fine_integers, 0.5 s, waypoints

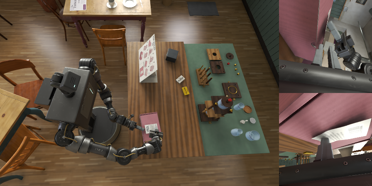R 661 -56 879, 3 65 -76, -100 4 -1, 0. L 546 -79 886, 97 -23 -12, 13 2 99, 14. Base. Camera 490 -303 2249, -1 38 -92, 99 14 4
66077,-5553,87875,-17662,18419,6427,0,54591,-7941,88632,13763,11462,9500,1431,0,0,0

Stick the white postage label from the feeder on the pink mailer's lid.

62868,-6521,88530,-17694,18513,6404,0,49289,-2758,93357,13798,11499,9471,6957,5,0,0
